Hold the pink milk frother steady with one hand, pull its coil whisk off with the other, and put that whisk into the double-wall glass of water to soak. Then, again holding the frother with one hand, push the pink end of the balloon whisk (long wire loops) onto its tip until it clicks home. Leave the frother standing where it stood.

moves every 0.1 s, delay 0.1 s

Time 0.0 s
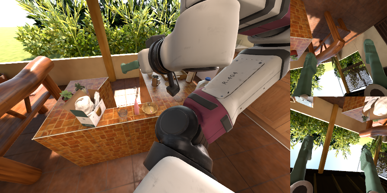C541 R494532332460547579411500454100e572509311 L403552206432571516461483409100e438512138

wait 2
L499499502502500500500
L497497506504500499500
L494496509507500498500
L492494512510500498500
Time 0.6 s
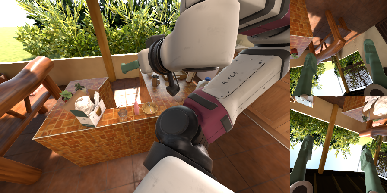C541 R494532332460547579411500454100e572509311 L402551207432571518461486409100e437512138

L489492515512499498500
L487491518514499497500
L487489521517499495500e473522504
L485488523520499493500e466527507
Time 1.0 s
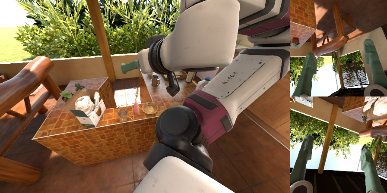C541 R494532332459547579411500454100e571509311 L397547215436569532462508408100e426521139

L482488524521498492500e470526509
L480489526522497491500e471527512
L479488527523497489500e470529516
L478489529524496486500e470532520
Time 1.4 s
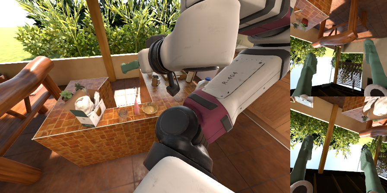C541 R494532332459547579411500454100e572509311 L389542226444564552469542415100e413533144

L477491530524496484500
L476495532523496482500
L475499533523495479500
L476503535521495477500
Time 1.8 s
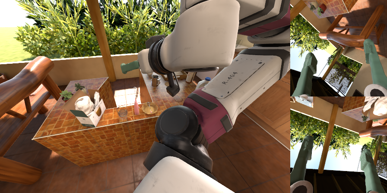C541 R494532332459546579411500454100e571509311 L380539237455557569486572432100e403545153

L478507538520495476500
L481512541518495474500
L484517544515496473500
L489522548513497472500
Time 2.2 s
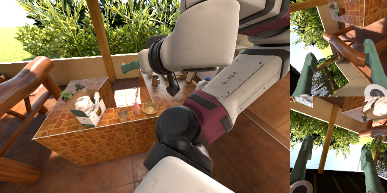C541 R494532332460546579411500454100e572509311 L369543257472548583528587459100e394564177

L495525550511498471500
L502528551508498471500
L509530552506499472500
L516530552504500473500
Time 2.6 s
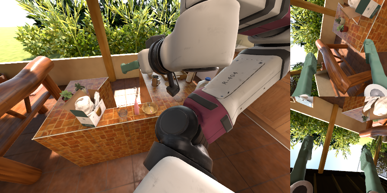C541 R494532332460547579411500454100e572509311 L368553276489544589561574471100e394574193

L522530552501501474500
L527529549499502476500
L531528546498502478500
L534525542498502480500
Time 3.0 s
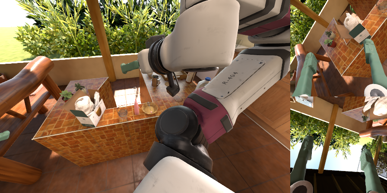C541 R494532332460547579411500454100e572509311 L377567300508543590585544471100e400582214

L536522537497503482500
L535520532496503484500
L533517527496503487500
L530514522497503489500
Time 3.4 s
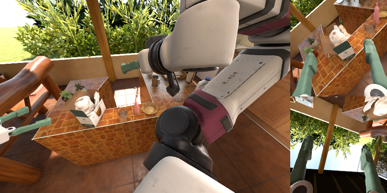C541 R494532332460547579411500454100e572509311 L393578317524542587592517466100e409585228

L526510517497503491500
L520508512497502494500
L514505508498502496500
L507503504
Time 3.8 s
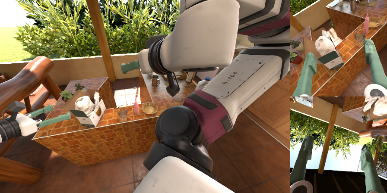C541 R494532332460547579411500454100e571509311 L404583325534542584592502462100e415587234

L502500501500500499500
hold
hold
hold
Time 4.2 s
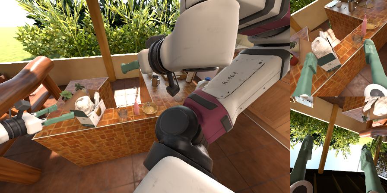C541 R494532332460547579411500454100e572509311 L406583326535542583592500461100e416587236

R496503502496501501466
R490508506492502502500
R485513509488504503500
R482517511485505503500
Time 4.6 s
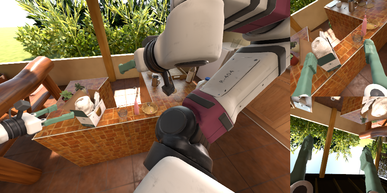C541 R490535335461554574410493458094e568506313 L406583326535542584592500461100e415587236

R483520512484506504500
R484522512484507504500
R485524512484507504500
R487525511484508503500
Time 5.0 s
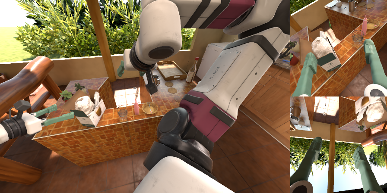C541 R484544340465568565407481469066e562504316 L406583326535542584592500461100e416587235

R488526510484508503500
R489527510485509503500
R490528509485509503500
R492528508484509502500
